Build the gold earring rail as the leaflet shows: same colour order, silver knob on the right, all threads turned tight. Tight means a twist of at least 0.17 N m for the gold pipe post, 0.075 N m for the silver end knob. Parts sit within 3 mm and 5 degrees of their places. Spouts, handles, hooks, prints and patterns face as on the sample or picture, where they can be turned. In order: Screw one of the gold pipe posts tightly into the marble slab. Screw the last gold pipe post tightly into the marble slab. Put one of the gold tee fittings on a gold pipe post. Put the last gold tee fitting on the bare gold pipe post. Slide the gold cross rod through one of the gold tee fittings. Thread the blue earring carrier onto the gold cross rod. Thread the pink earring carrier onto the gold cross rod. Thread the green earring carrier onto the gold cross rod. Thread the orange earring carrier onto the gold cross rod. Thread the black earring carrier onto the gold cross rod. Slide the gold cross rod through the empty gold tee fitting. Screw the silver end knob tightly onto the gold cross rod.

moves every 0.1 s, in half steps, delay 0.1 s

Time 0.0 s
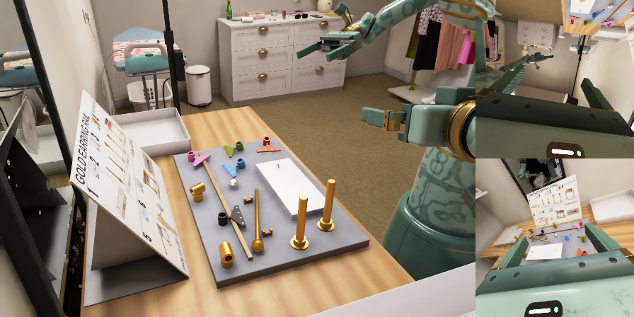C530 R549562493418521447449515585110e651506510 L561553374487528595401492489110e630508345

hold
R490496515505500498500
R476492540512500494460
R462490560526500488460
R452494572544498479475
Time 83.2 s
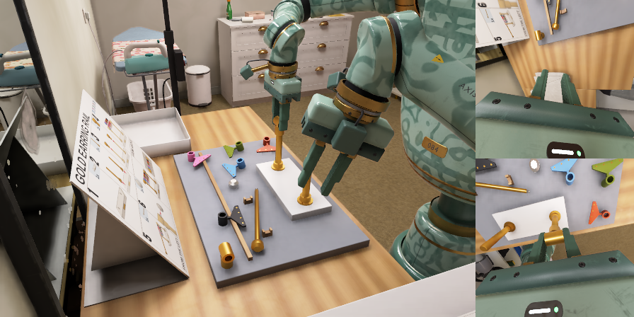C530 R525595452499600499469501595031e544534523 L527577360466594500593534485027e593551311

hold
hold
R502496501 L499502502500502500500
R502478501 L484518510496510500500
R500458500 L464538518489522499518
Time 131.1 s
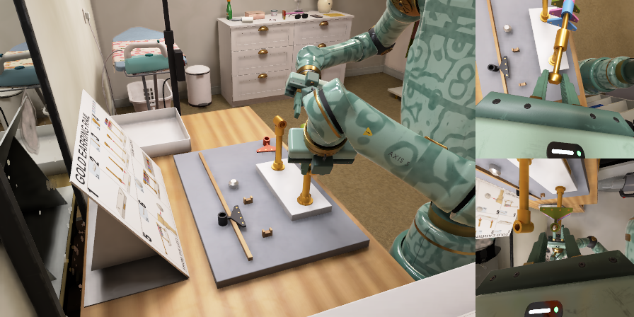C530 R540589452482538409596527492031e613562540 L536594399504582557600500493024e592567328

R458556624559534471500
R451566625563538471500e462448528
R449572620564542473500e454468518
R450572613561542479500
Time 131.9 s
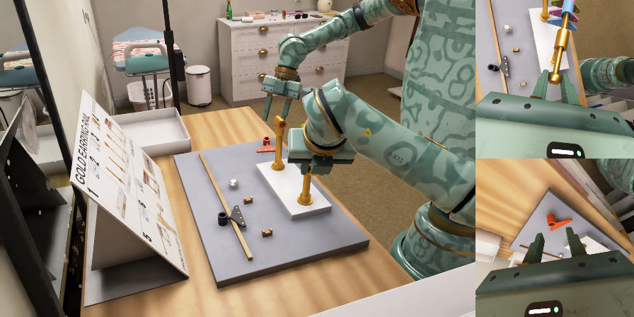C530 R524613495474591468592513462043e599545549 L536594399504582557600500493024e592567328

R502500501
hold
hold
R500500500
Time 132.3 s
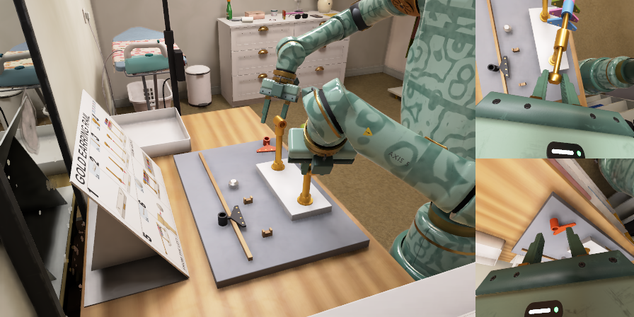C530 R523615496474592470591513462043e598545548 L536594399504582557600500493024e592567328

R497508496502502501500
R493522492
R488534488
R489540486
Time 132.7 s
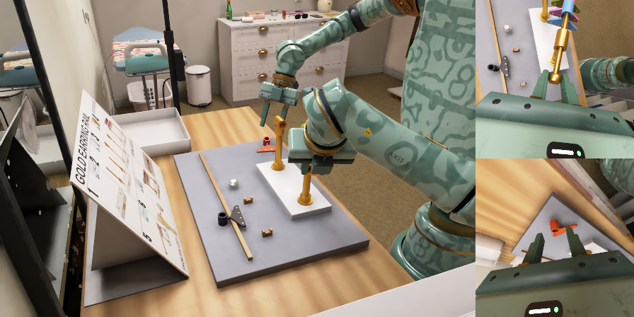C530 R522618495473592471591514461043e596546548 L536594399504582557600500493024e592567328

R489540486e478516491
R492534489
R495520493
R497508496
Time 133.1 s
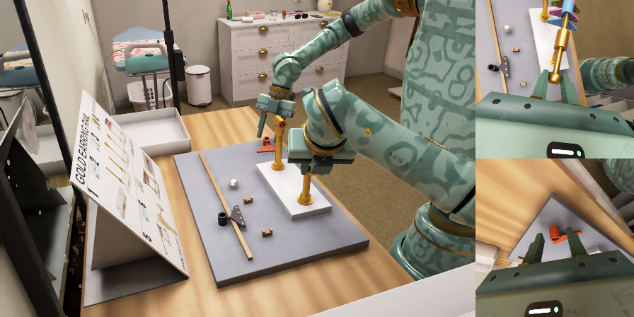C530 R520626492474592471591514461043e592550546 L536594399504582557600500493024e592567328

hold
hold
R501498498499498502472
hold
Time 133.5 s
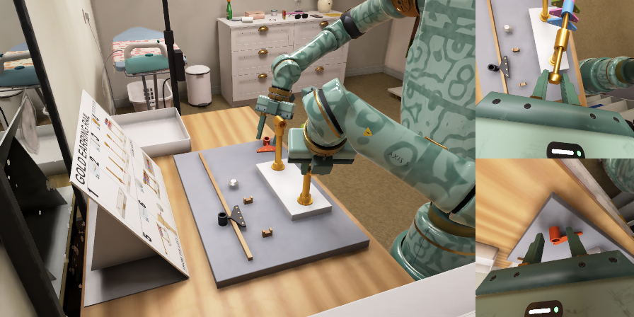C530 R520627492473592471591514461043e591551545 L536594399504582557600500493024e592567328

R502500501500500500500
R502500501
hold
R500500500500500500493
R500500500500500500504
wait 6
R502478501
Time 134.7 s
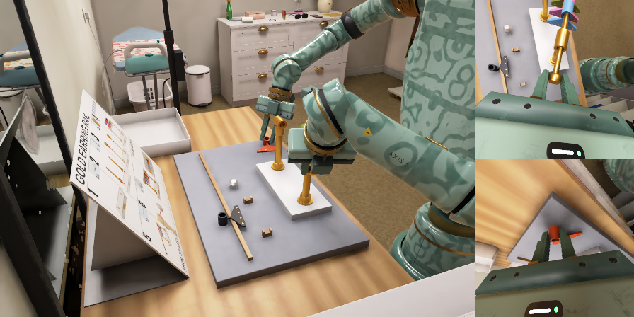C530 R520626492473592470591514461021e592551545 L536594399504582557600500493024e592567328

R503454499501492503500
R510444489501464507500
R516448477500434513500
R519456469499412520500
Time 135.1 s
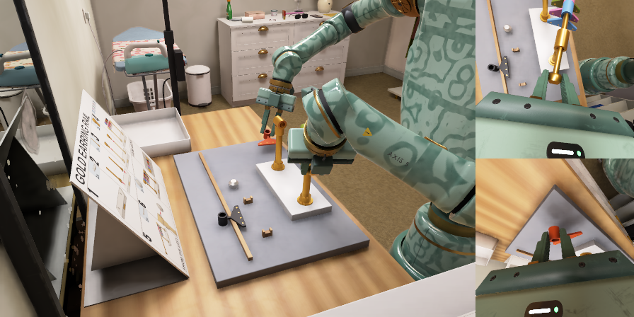C530 R521619491474591468594517471021e591546548 L536594399504582557600500493024e592567328

R523464467497402525500
R524468465494400530500
R524468465490402535500
R525468466485404540500
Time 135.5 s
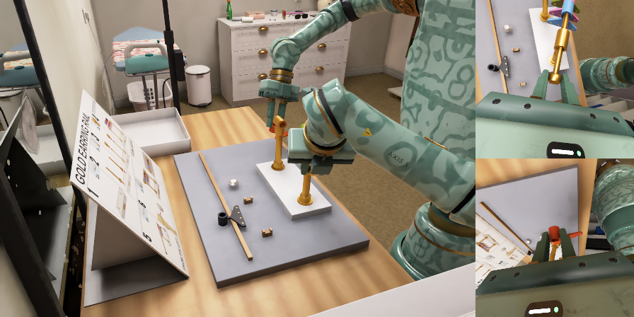C530 R525611484485587453588534535021e589538550 L536594399504582557600500493024e592567328

R526470464483404545500
R526472464481408549500
R526470464477410551500
R525470463474412554500
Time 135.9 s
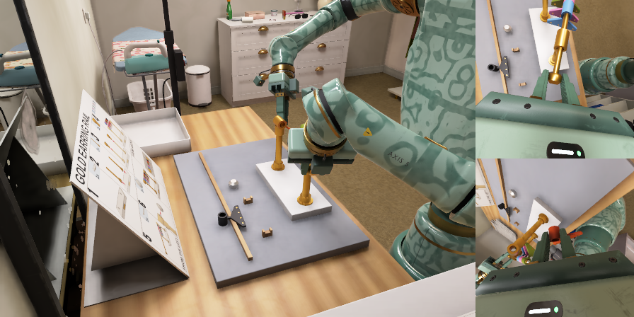C530 R530605477498578437533560573021e589538550 L536594399504582557600500493024e592567328

R525472463472416558500
R525472463469420560500
R525470463465424563500
R524472460462428564500
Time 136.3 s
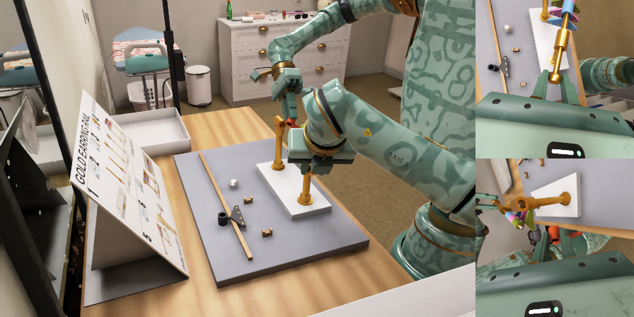C530 R536599469511566425462572558021e587540549 L536594399504582557600500493024e592567328

R520476459463436562500
R514480458470454548500
R508486461480470532500
R505492476490486517500
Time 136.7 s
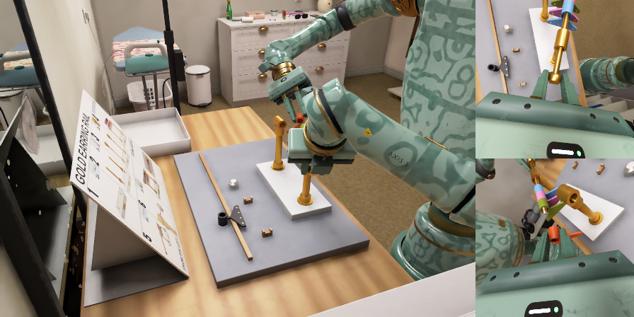C530 R539594462521553418420557517021e585545546 L536594399504582557600500493024e592567328

hold
hold
R500500500
hold
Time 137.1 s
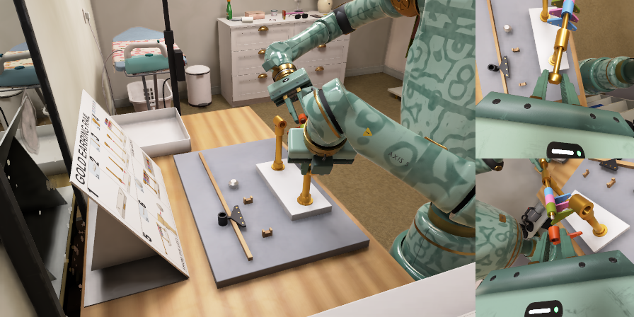C530 R540593458523550416413549506021e584547545 L536594399504582557600500493024e592567328

hold
R500498487498498499500
R499498475496498498500
R499498466
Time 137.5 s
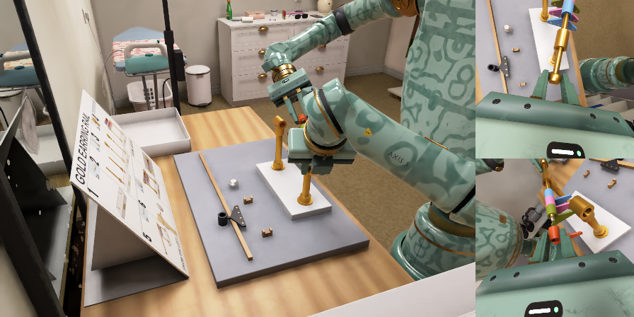C530 R540593456524549416413550505021e584548545 L536594399504582557600500493024e592567328

R498498463
R498498463
R498498463
R498500463
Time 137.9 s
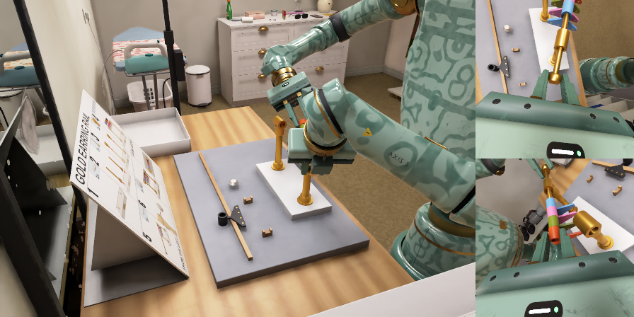C530 R540593448524549416414550505021e580552542 L536594399504582557600500493024e592567328

R498500468
R501500480
R501500494
hold
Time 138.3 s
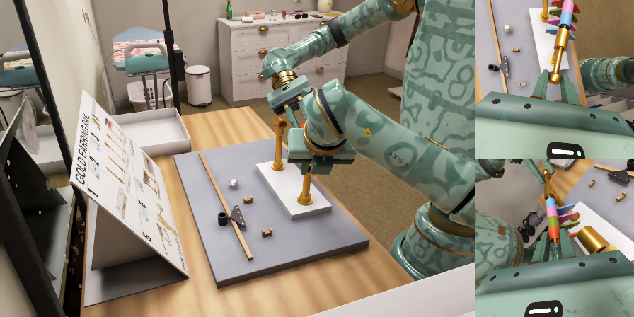C530 R539593443524549416414550505021e578556539 L536594399504582557600500493024e592567328

hold
R500498500500500500511
hold
hold
R502500501
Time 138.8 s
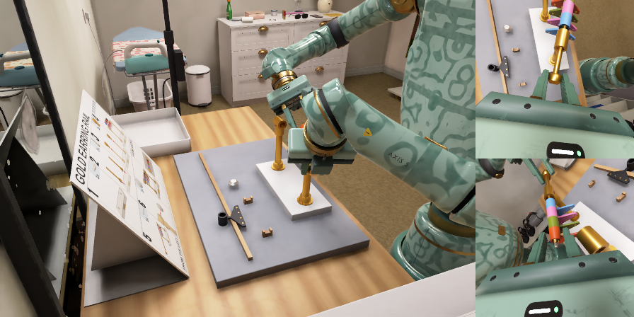C530 R539593443524549416414550505032e578556539 L536594399504582557600500493024e592567328

R501498503
R495488520
R491476538
R487466545
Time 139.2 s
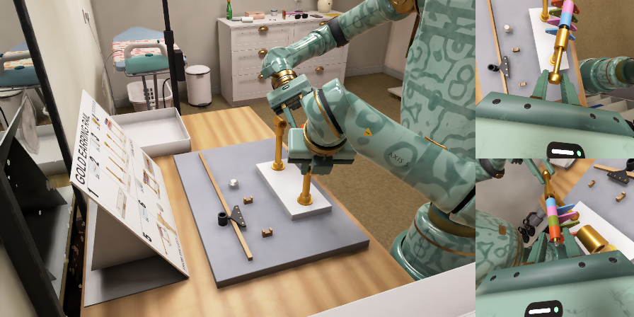C530 R539592443524548416414550505032e578555540 L536594399504582557600500493024e592567328

R485456540
R474432516501500498500
R463414489502502496500e465480494
R454430462511506490500e449520469
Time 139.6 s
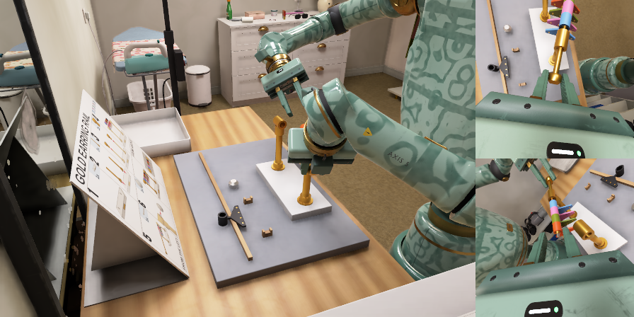C530 R535582452524549416414551505032e577546544 L536594399504582557600500493024e592567328

R447458443522512486500e431554440
R439484428533518483512e414558421
R430512420544526482500e397534406
R427536416555530482500e393512395
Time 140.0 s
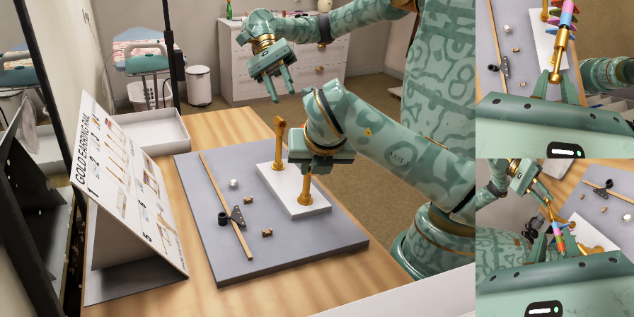C530 R524572441523559422420557519043e564554533 L536594399504582557600500493024e592567328

R428554419561534485500e399500387
R431568422561538489500
R434576426559542493500
R436580431557544497500
